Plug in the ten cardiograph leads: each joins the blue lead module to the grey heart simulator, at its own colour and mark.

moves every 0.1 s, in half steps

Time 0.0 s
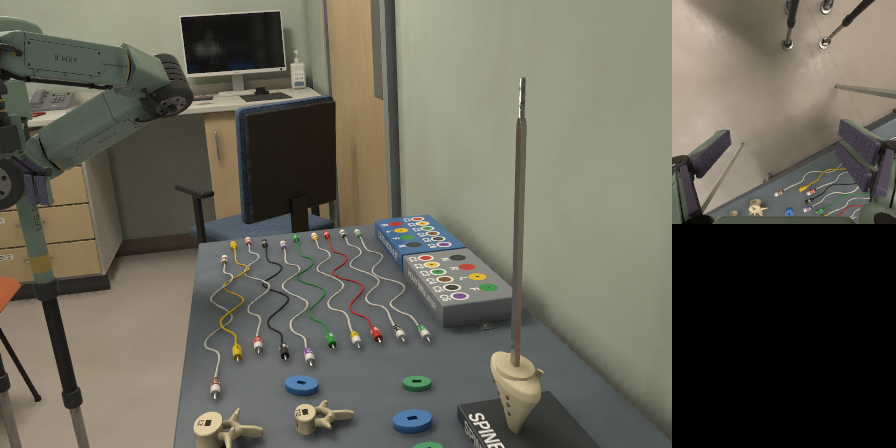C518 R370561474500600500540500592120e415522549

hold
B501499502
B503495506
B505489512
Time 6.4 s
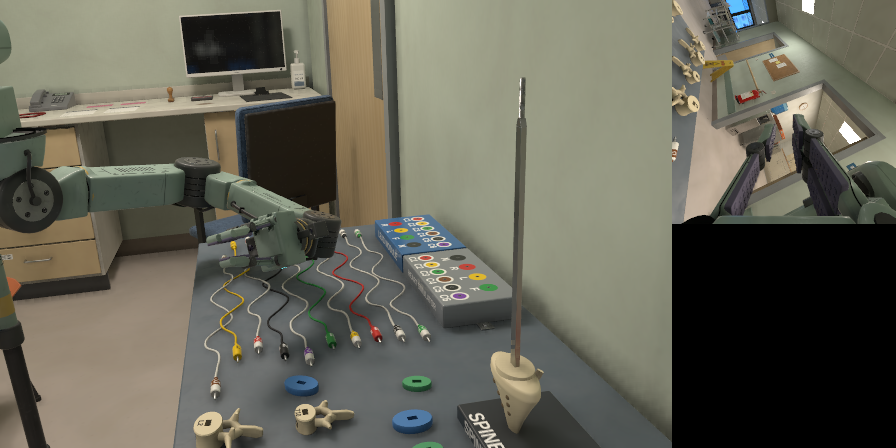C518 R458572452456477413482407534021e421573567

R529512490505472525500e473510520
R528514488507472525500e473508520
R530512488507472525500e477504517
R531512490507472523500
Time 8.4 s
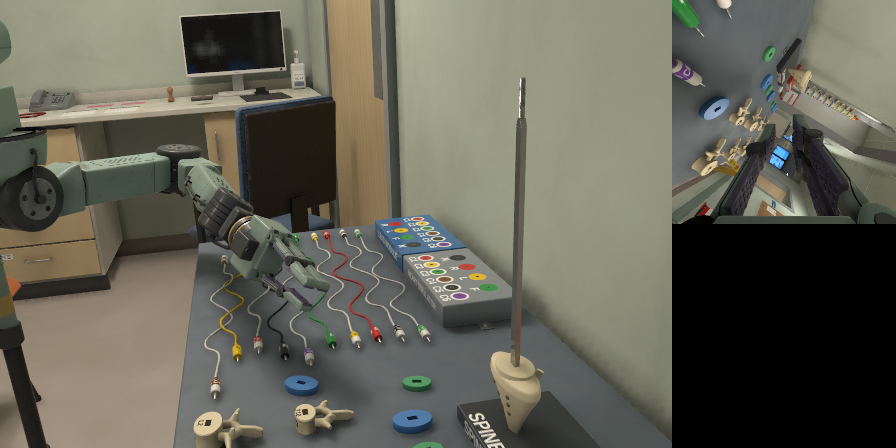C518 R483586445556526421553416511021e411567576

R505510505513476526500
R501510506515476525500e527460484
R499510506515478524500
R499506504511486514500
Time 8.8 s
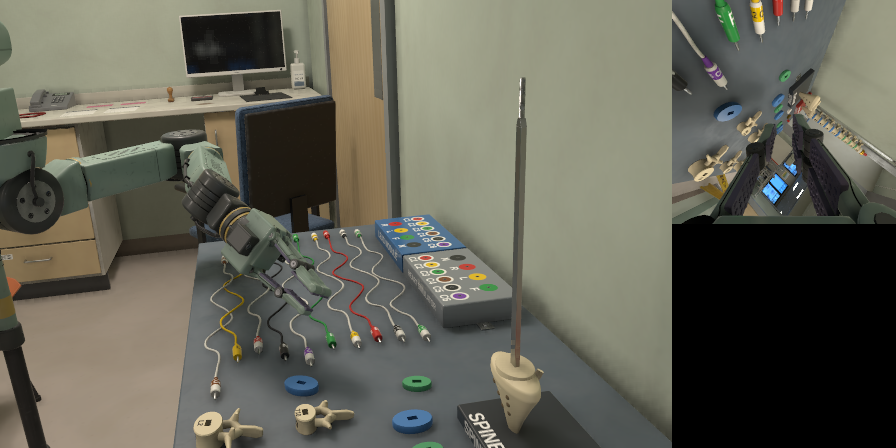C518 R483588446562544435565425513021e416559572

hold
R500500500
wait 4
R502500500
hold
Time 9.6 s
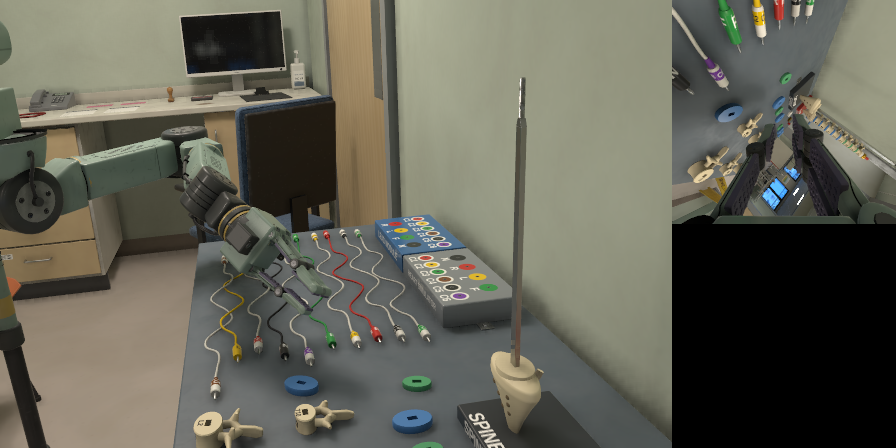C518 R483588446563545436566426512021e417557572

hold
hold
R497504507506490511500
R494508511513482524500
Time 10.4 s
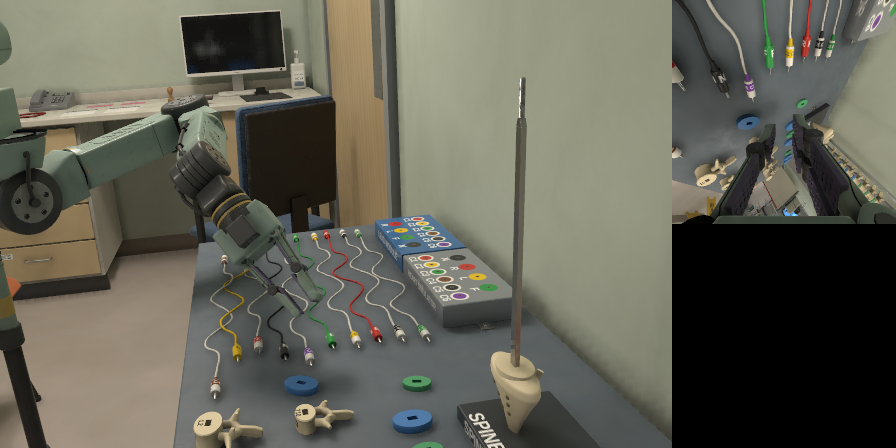C518 R480591451558570457581443515021e422542565

R483508518520486529500
R481508518520488531500
R480510520518488531500
R480510520518490531500
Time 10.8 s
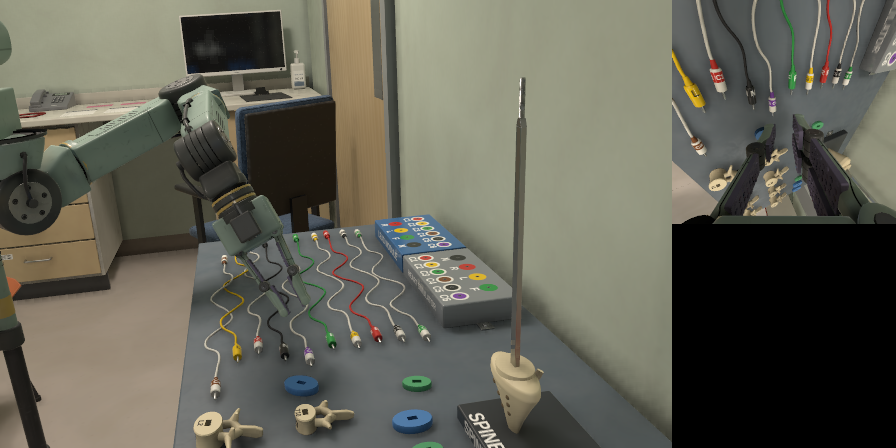C518 R476593455543586473590460516021e424532559

R477510519519492533500e526504476
R479510516517496533500e529520480
R483512516515496534500
R485512515515496536500
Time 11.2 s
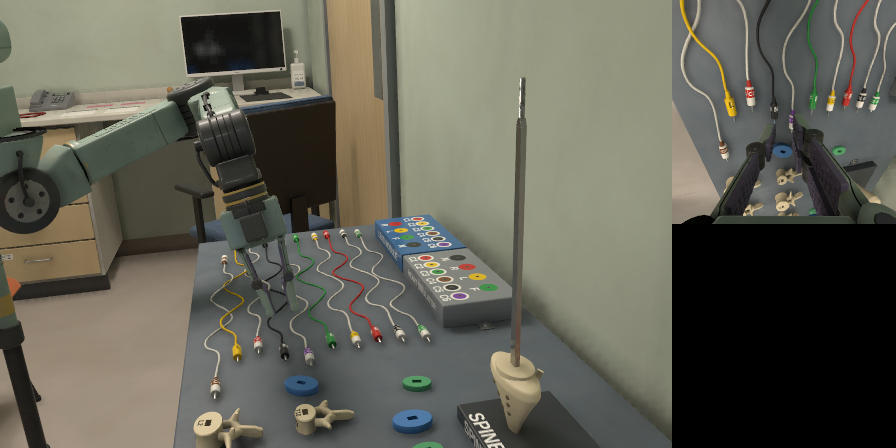C518 R472595459521597486597482516021e429533554

R490510510513498536500
R495510505511500535500
R498506502508500521500
R498502500
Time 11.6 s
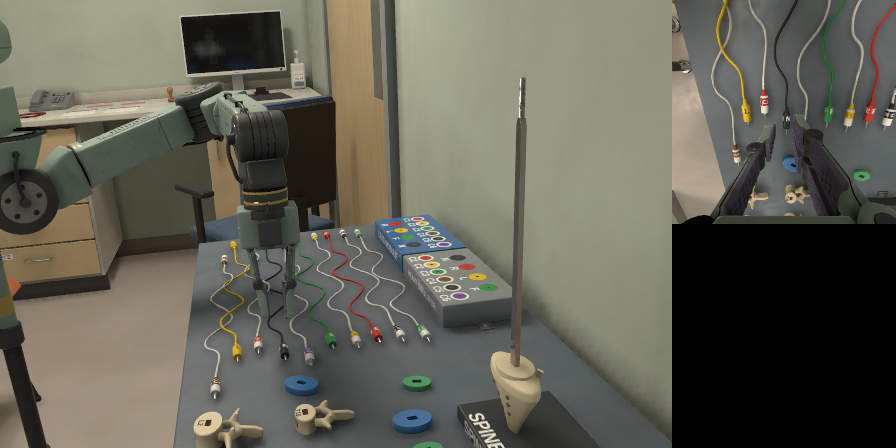C518 R471596460501600493599500516021e435535548

hold
R500500500500500500500
R502504500
R504524501
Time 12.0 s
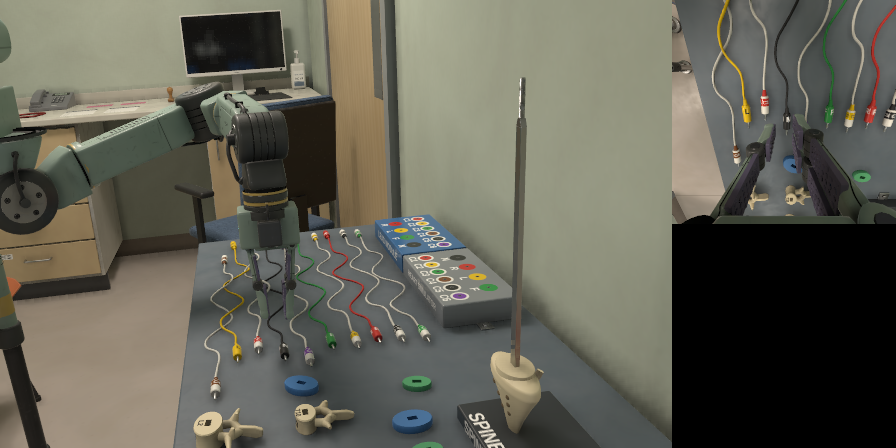C518 R471597460501600493599500516021e435535547

R504544501e504516501
R504552501e505520503
R504552501e505522503
R504542501
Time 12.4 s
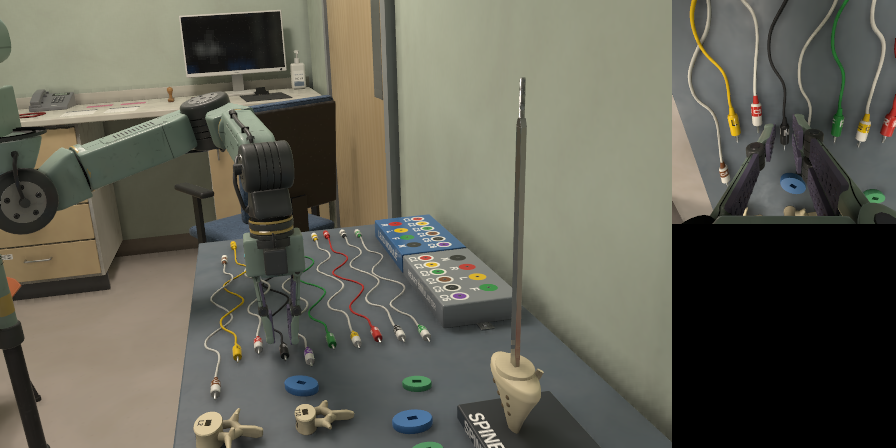C518 R472608460501600493599500516021e436540548

R502530500
R500520500
R500510500
hold
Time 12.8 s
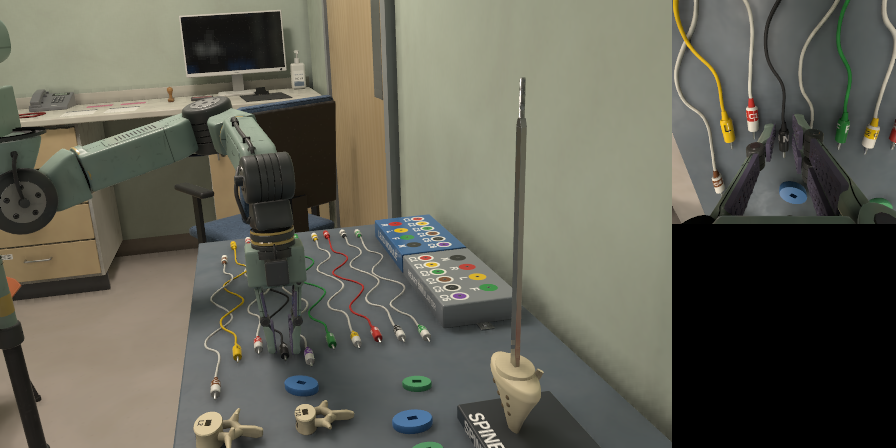C518 R472611460501600493599500516021e437542547

R500508502
hold
hold
R500506500498500500479
hold
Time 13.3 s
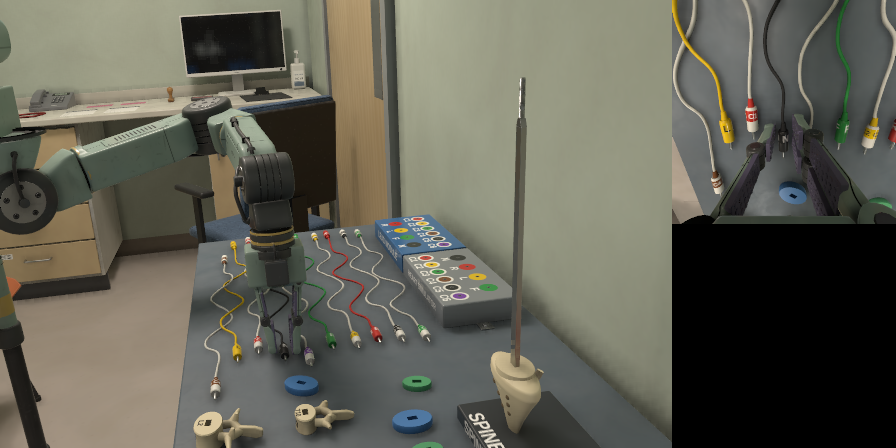C518 R472611460502600493599499516020e436542548

hold
R496504501
hold
hold
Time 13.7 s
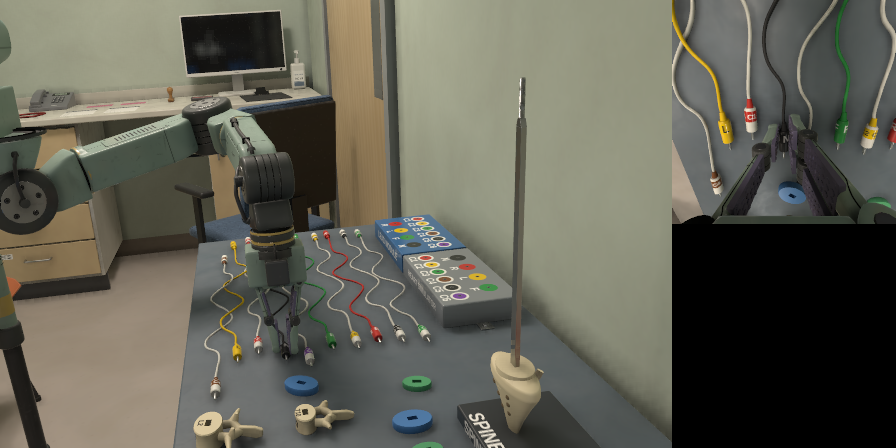C518 R472611460502600493599499516011e436542548

hold
hold
R503482504504506497500
R508460509509512492500
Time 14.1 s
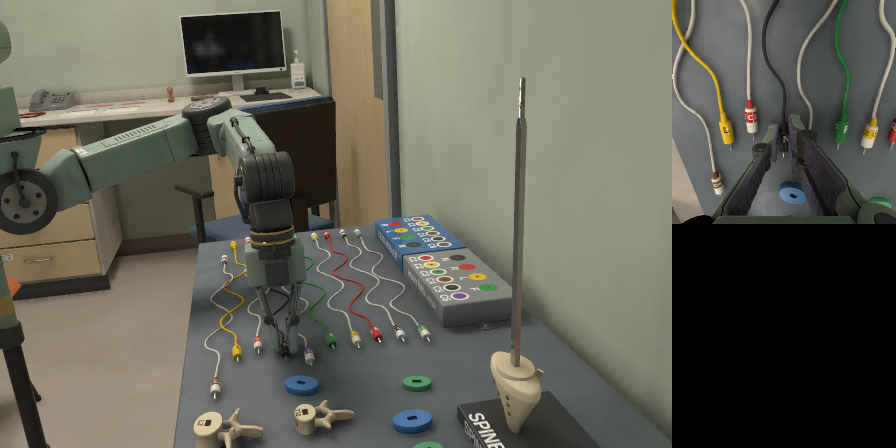C518 R472610461503600494599498514011e436541548

R525444522512518487500e491454494
R540444535515520485500
R556446548517522482500
R566452554519522482500
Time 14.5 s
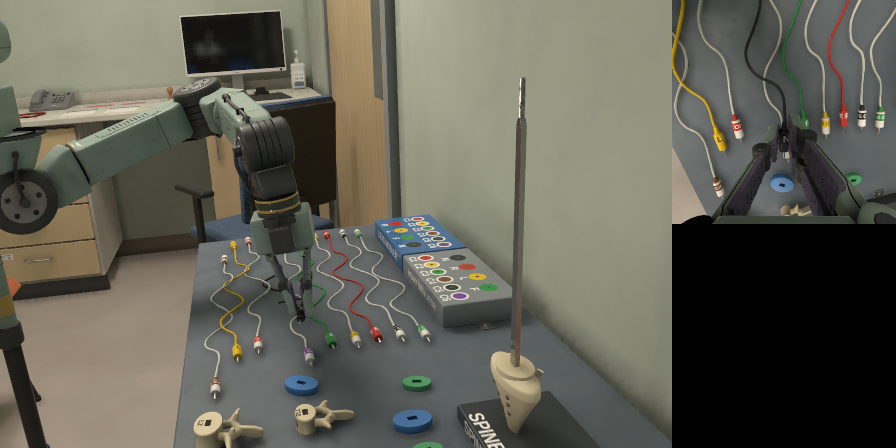C518 R481598468514599503599487499011e434533548

R571460559520522480500e494500509
R574464563520522478500
R574472563520522478500
R573474561522520479500
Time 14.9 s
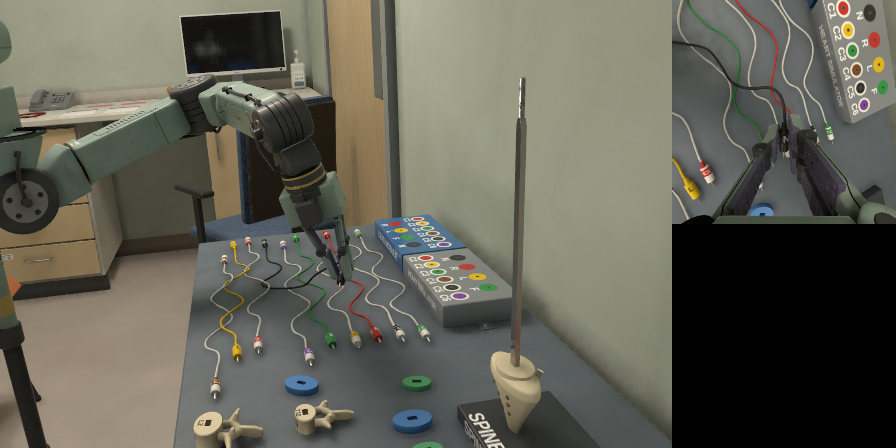C518 R496590481530595514594474479011e431532550

R576478562522520477500
R576480562522520477500e493512516
R575482560522518477500e495516515
R575486558522518477500
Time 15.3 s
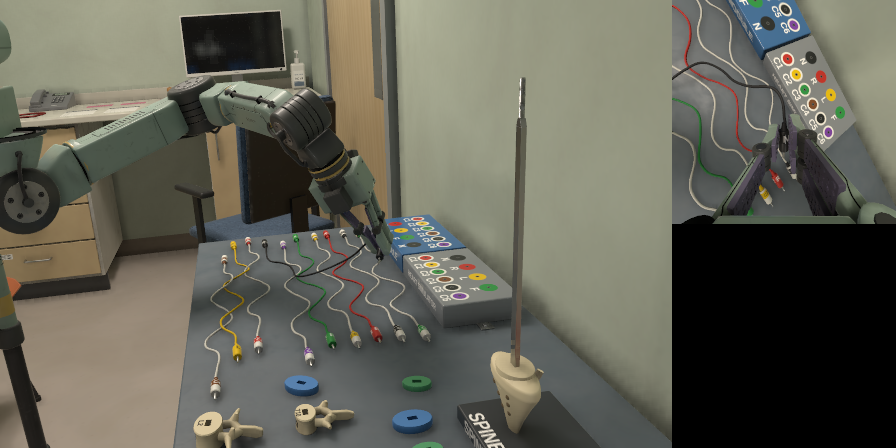C518 R513585494546586523585464461011e430533553

R573488559524518477500
R568492556526516478500
R560494547526516478500
R557498542526516478500e495496505
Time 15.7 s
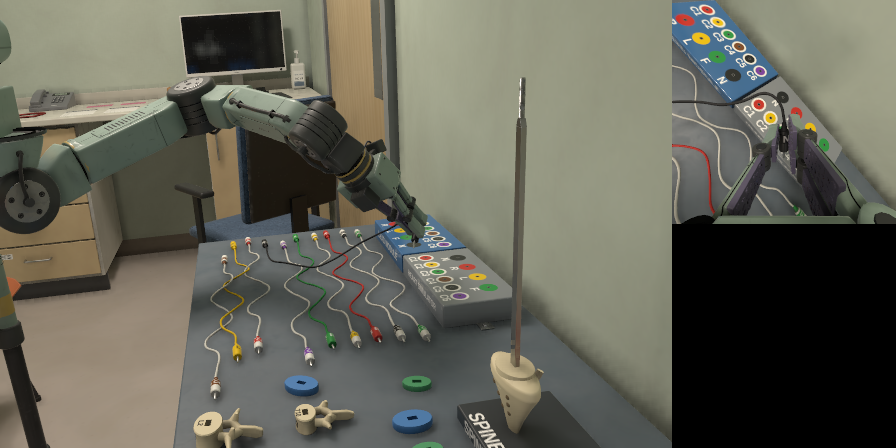C518 R528583506562572531573461444011e429533554

R551502539524516479500e495498505
R544504534524516479500e495502507
R536506529526518478500
R531506522527518480500
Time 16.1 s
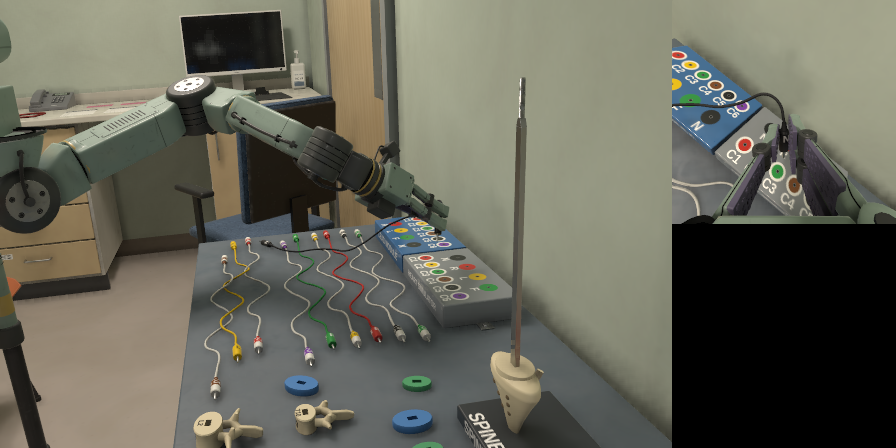C518 R538583514576555535559464428011e428533555

R524510520525518483500
R522510516525518483500
R517510515525518481500
R515510511525520481500
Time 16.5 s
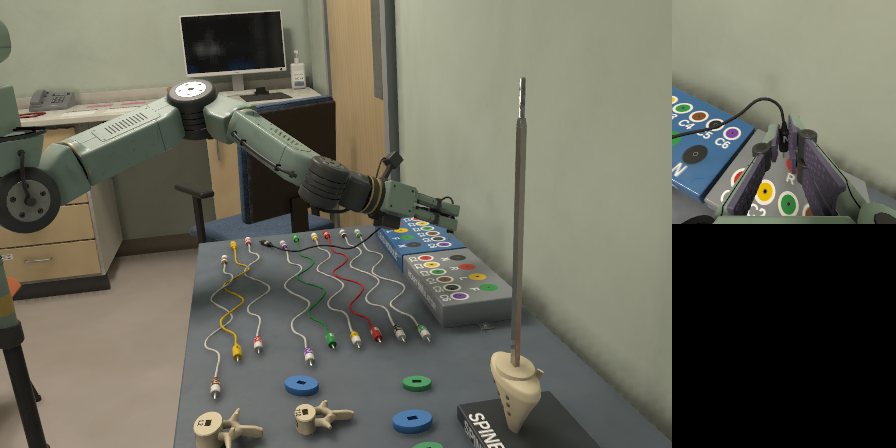C518 R543585518587537533545472415011e427536557

R512510510525520483500
R510512510527518484500
R507512507525518485500
R507512505525520483500
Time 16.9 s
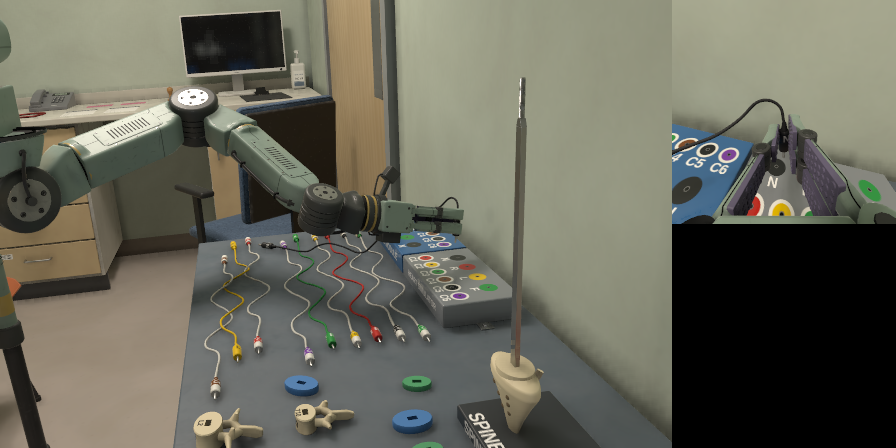C518 R545588520595520526529485405011e426539560

R505512505525520483500
R503514505525518485500
R500508502515512491500
R500502500505504497500
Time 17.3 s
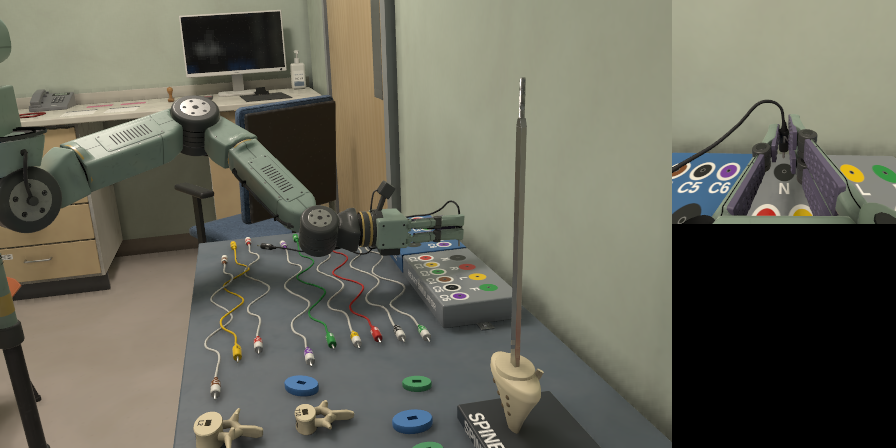C518 R546590521599506516516498401011e425544563

hold
hold
hold
hold
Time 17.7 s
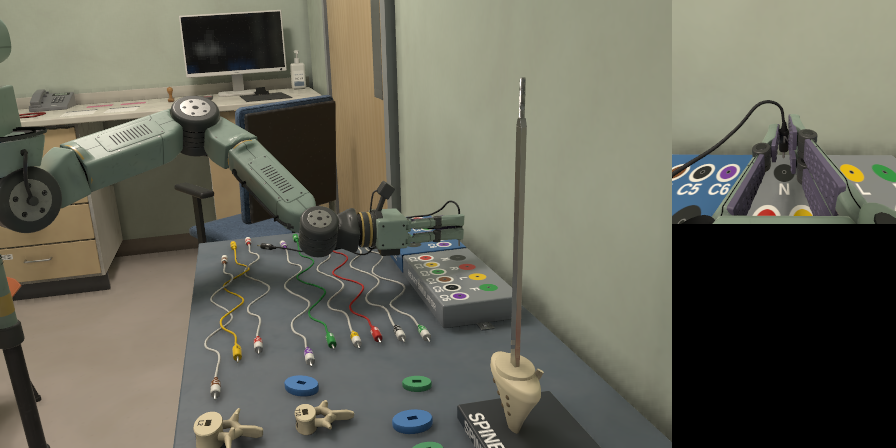C518 R546590521599506516516499401011e425544563

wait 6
R498502500
R496506499
R495510497e502498498
R498512498
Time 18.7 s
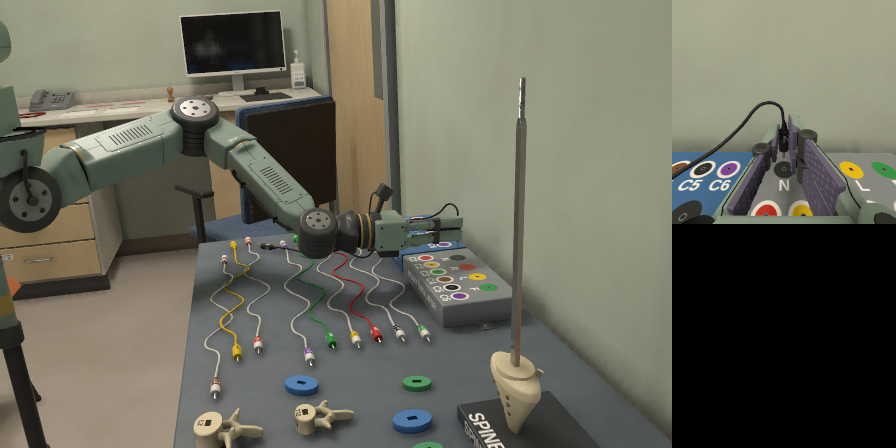C518 R545591520599506516516499401011e425544563

R498510498
R500510498
R500512498
R500512500
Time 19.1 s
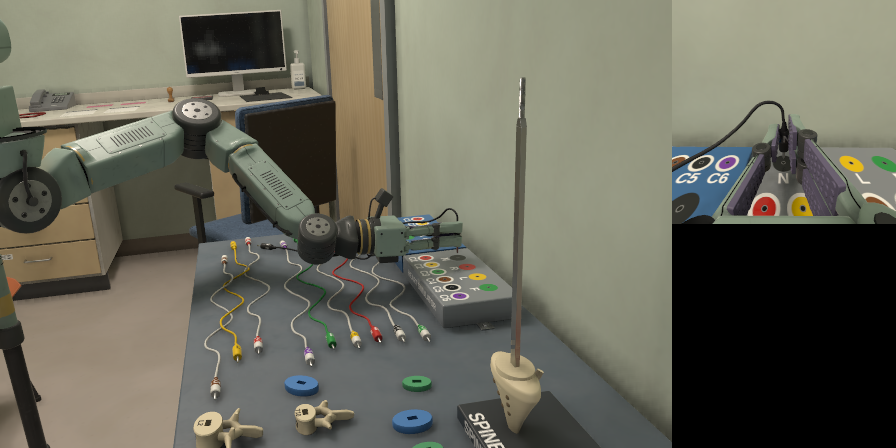C518 R545594520599506516516499401011e425545563

R500512502
R500510500
R500510500
R500512500
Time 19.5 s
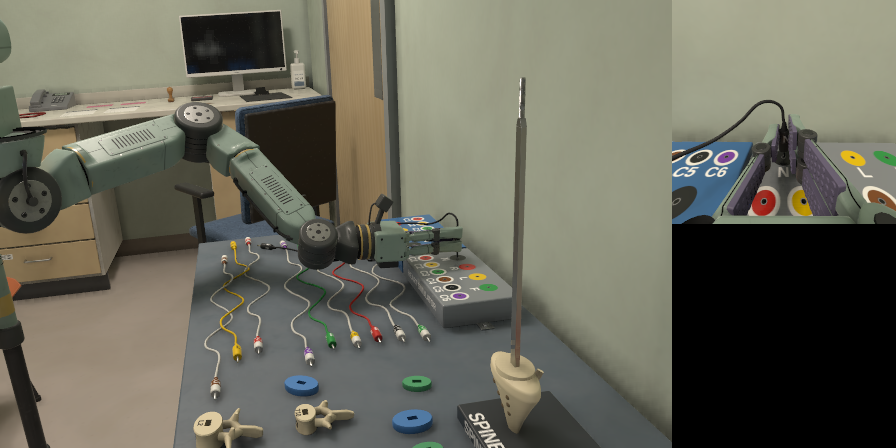C518 R545596520599506516516499401011e426547563

R500512500
R500516500
R500518500
R500518500
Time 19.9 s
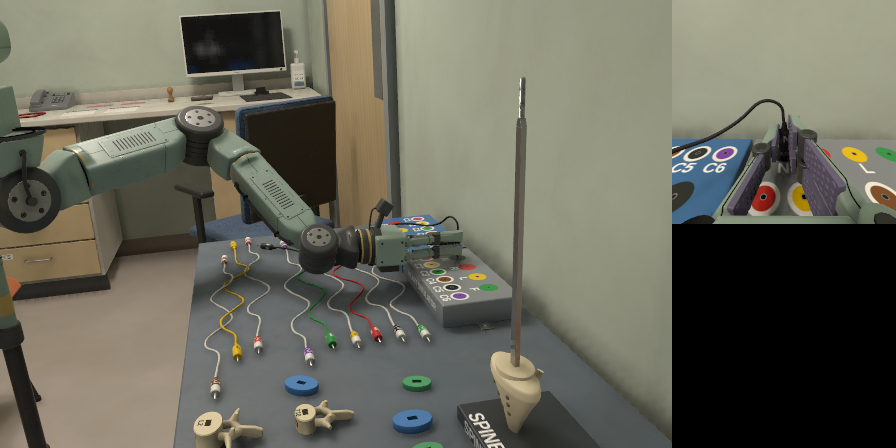C518 R545598520599505516516499401011e426549562

R498520500
R500524500
R500526500
R500528500
